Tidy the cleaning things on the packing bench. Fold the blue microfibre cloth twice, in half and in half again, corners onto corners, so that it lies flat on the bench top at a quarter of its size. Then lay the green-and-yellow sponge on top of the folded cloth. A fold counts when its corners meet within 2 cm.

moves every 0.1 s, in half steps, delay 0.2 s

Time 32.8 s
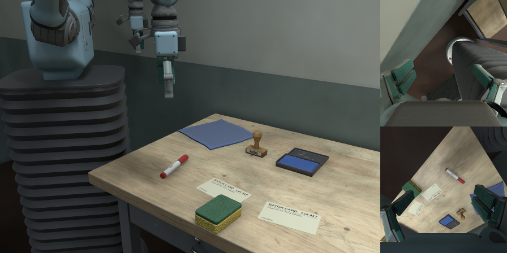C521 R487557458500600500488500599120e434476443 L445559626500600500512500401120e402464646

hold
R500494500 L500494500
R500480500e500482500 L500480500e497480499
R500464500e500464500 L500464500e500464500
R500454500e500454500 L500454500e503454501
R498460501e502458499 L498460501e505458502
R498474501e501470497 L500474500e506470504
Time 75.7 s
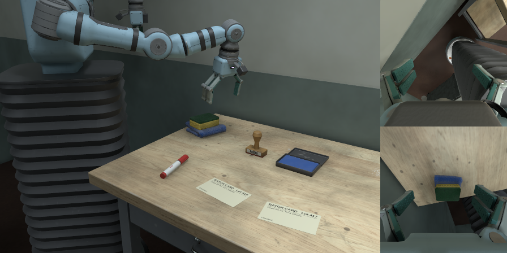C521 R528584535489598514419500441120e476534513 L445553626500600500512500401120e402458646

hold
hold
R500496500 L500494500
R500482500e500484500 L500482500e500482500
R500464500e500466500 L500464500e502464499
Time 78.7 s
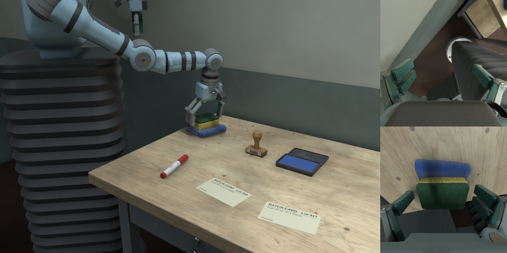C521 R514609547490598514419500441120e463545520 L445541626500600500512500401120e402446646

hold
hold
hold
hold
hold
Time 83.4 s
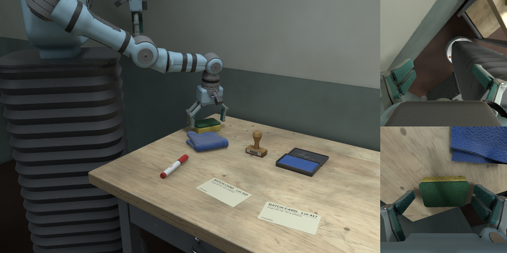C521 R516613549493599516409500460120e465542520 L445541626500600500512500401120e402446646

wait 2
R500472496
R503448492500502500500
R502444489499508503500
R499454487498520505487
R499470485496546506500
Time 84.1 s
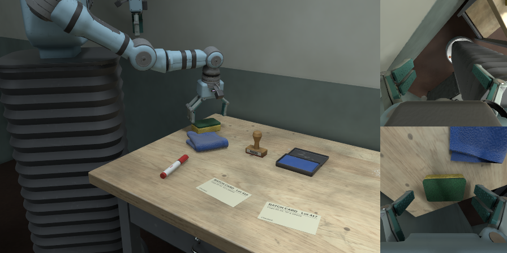C521 R516604548493599516408500462120e463544520 L445541626500600500512500401120e402446646

R498482484493574509479
R495490482492588512500
R495496482492590512487
R495498482491588510500
R495498481493588509486
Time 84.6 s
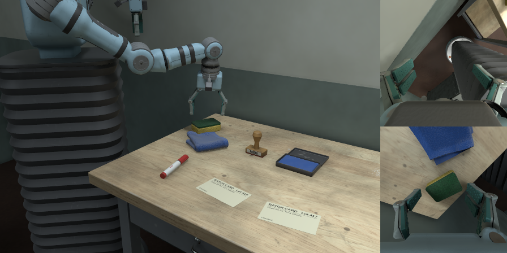C521 R516599544495599514403492524089e461548519 L445541626500600500512500401120e402446646

R495498482492590507500
R497496482492590507486
R495496482495590508500
R495498482496588506487
R495498482496590506500
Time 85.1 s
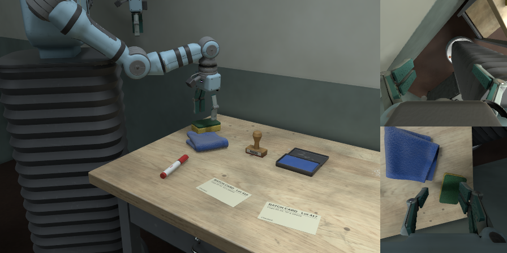C521 R515599539498599510453490587064e458551518 L445541626500600500512500401120e402446646

R495498482496588506488
R495496482496590506500
R495496482496590506500
R495498482497590503500
R497498482497590503500
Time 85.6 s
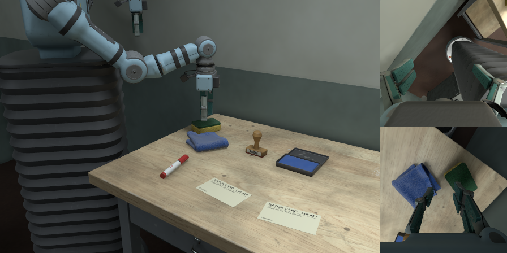C521 R514598534501600507533493594045e456554517 L445541626500600500512500401120e402446646

R497498482497592503500
R495498482499590503500
R496498484498590501500
R497498486501588502500
R498498488501590502500
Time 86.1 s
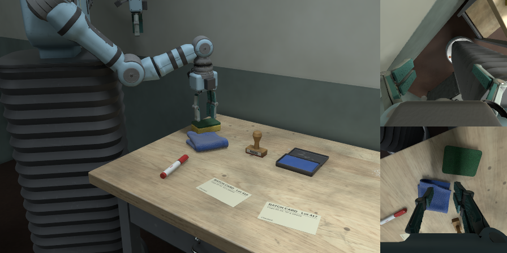C521 R513597530503600504592495540045e454556516 L445541626500600500512500401120e402446646

R498498488501590502500
R496498491501590502500
R497498493503590501500
R499500496503592501500
R499500498503590501500
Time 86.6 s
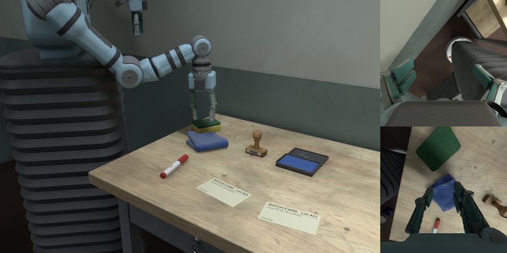C521 R512597527504600502591497460045e453557515 L445541626500600500512500401120e402446646

R500500500504590500500
R500498500504586500500
R500500500503554501500
hold
R500500500500502500500
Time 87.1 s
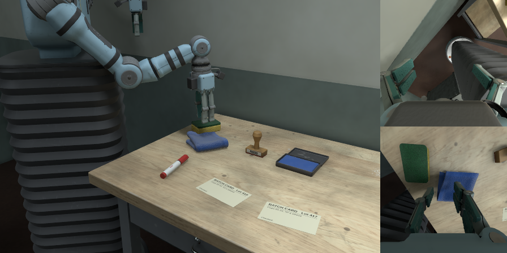C521 R512597527505600502541500409045e453557515 L445541626500600500512500401120e402446646

hold
R499502498500500500505
R497516497494500500500
R495532498488500502500
R497546499484498502500
R499550498484500502500
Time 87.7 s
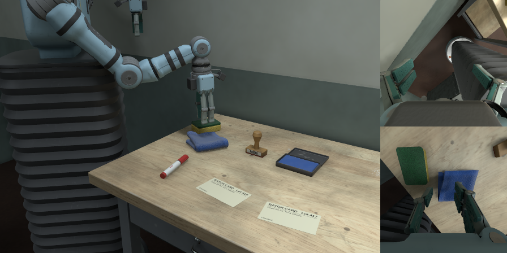C521 R512599527504600499540497408050e452557516 L445541626500600500512500401120e402446646

R502546499485500499500
R502536499487500499500
R501528497490500497500
R500520500
R500514500
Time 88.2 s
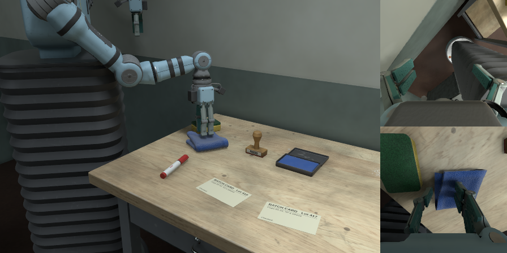C521 R512611526502599485540486410050e452556519 L445541627500600500512500401120e402446646

R500510500
R500506500500500500500
hold
hold
R500502496500500500496
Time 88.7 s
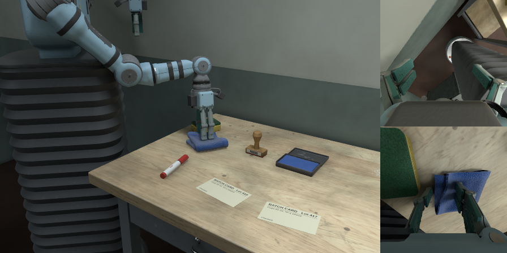C521 R512613526503599484540484410050e452556519 L445541626500600500512500401120e402446646

R503502492503500501488
R505502490
R505500490505500502490
R504500488506500504500
R504500488508500503490
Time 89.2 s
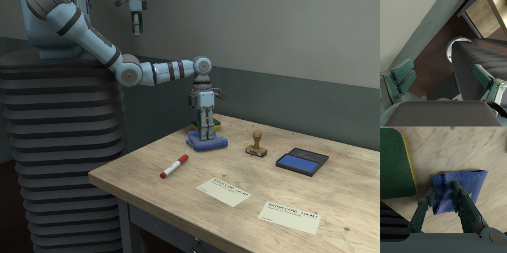C521 R512613525503599485540485410035e453556518 L445541626500600500512500401120e402446646

R504500488508500503500
R505502490508500503492
R505502490506500504500
R503500492505500502493
R502502493505500502493
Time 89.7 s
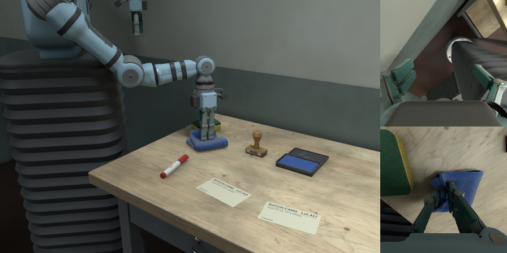C521 R514613522501600491540491409013e455556514 L445541626500600500512500401120e402446646

R500502496505500502500
R501502497
hold
hold
R505484485
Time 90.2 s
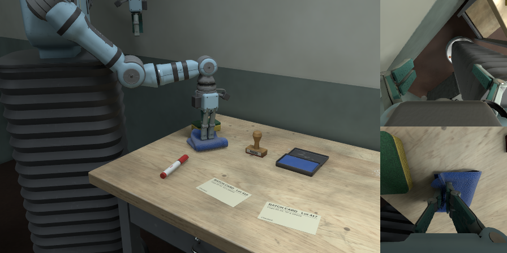C521 R514612521499600494541495409007e456556512 L445541627500600500512500401120e402446646

R511464472502500499500
R516460464504500499500
R517464459
R520472452502500499500
R521480449502500499500
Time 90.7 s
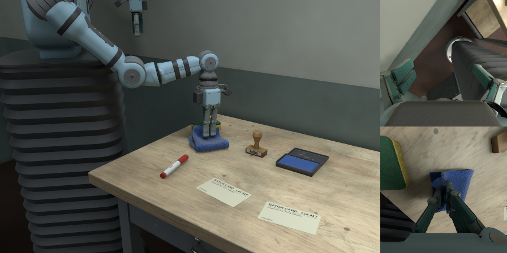C521 R516606516500600496541496409007e458555507 L445541627500600500512500401120e402446646

R523488448502500499500
R524494446502500499500
R524502446504500499500
R523504448
R515504466
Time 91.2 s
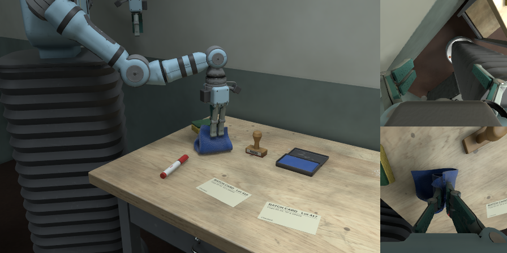C521 R522602502500600498541498409007e463551497 L445541626500600500512500401120e402446647

hold
R499500498499500498500
hold
hold
R488494526
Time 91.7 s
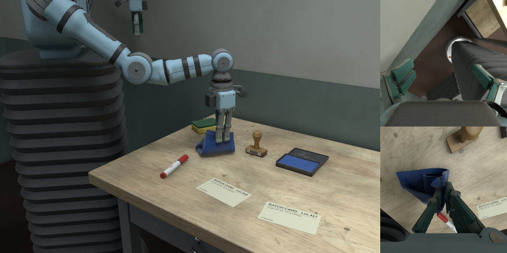C521 R525603496501600499540499409007e464550494 L445541626500600500512500401120e402446646

R479490551497500499500
R473494564
R473500564496500501500
R472510562497500503500
R475518559
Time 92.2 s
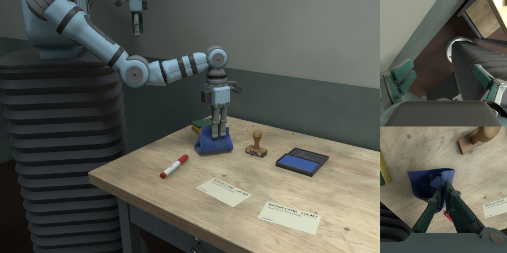C521 R520602506502600497540497409007e460554503 L445541626500600500512500401120e402446646

R477528552499500503500
R480532544497500503500
R485536534500500504500
R490534523
R495520510
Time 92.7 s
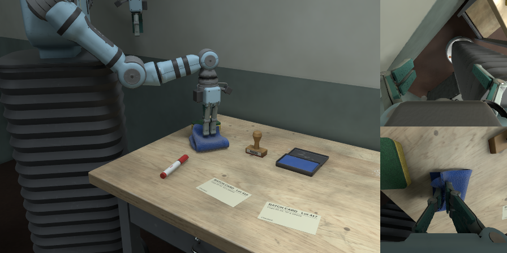C521 R515608520499600494540495409007e456556512 L445541626500600500512500401120e402446646

hold
hold
hold
hold
R499502503501500502500
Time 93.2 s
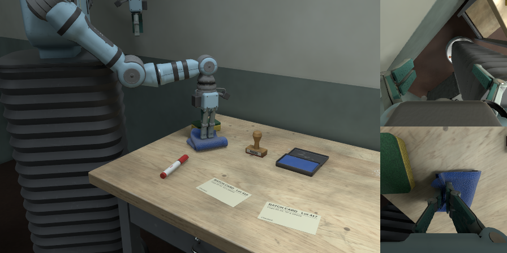C521 R514612522499600495540496409007e456556512 L445541626500600500512500401120e402446646

R497504503501500502508
R496502506
R495502508503500501513
R495502508
R497502508500500500507
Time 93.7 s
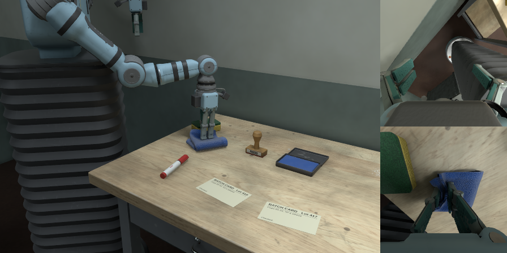C521 R513612523498600496540497409023e456556513 L445541627500600500512500401120e402446646

R498502505
R499502503
hold
hold
hold
R500500500501500502492
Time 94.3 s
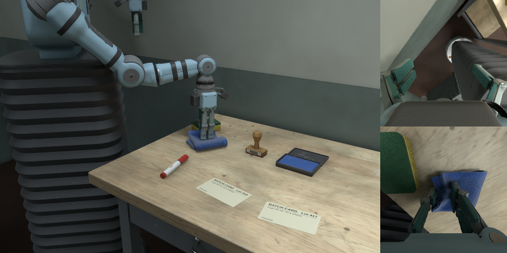C521 R512612525498600495540497409030e455556514 L445541626500600500512500401120e402446646

R502500499503500501490
R501500497503500501490
R501500497503500501490
R501500497503500501490
R501500497500500500494
R501500497500500500495
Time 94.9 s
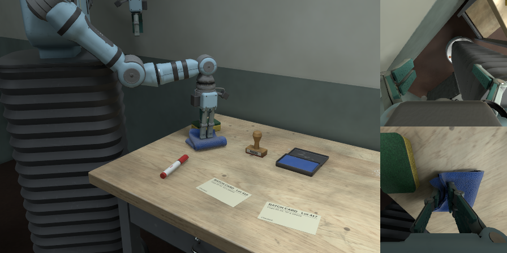C521 R513612524497600497540498409009e456556513 L445541626500600500512500401120e402446646

R501498497
R503488490
R506476483
R510472477501500497500
R513472472
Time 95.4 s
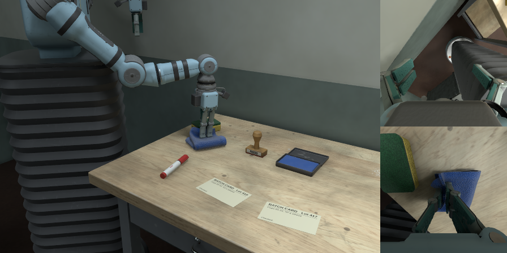C521 R513610523497600497540499409006e456556512 L445541627500600500512500401120e402446646

R514472469
R514474469
R509484479
hold
hold
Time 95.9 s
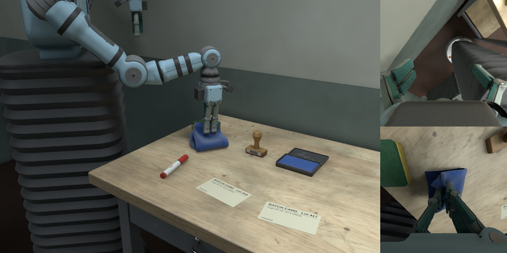C521 R517603515498600498540499409006e459554507 L445541626500600500512500401120e402446646

hold
hold
R493512515499500498500
R486522531
R483528534
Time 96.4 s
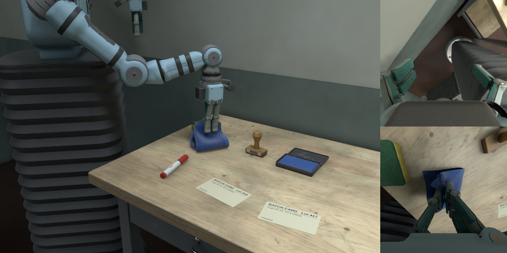C521 R516604516499600498540498409006e458555508 L445541626500600500512500401120e402446646

R486526531498500501500
R488526526
R493524520500500500509
R494516513
R497506508500500500521
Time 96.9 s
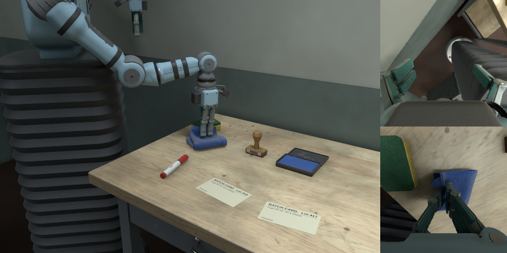C521 R513611524498600496540497409009e455556513 L445541627500600500512500401120e402446646

R496500506
R496500506497500499521
R497500508495500498500
R497500510495500498516
R497500508
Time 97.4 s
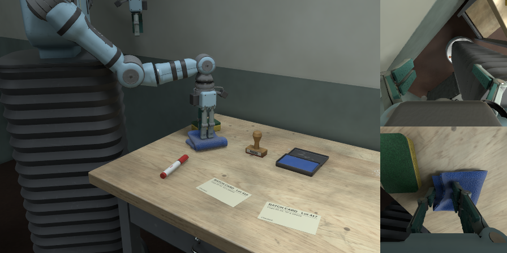C521 R512611526499600495540495409044e454556515 L445541626500600500512500401120e402446646

R497500503497500499500
R498500501497500499500
hold
hold
R500506500495498498500
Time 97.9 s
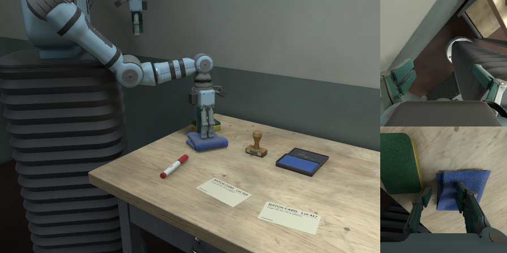C521 R512611527500600492540493409054e453557517 L445541626500600500512500401120e402446646

R502510499489498498496
R501512497488500496500
R500510496490500495493
R501508497492500497500
R501504497497500499497
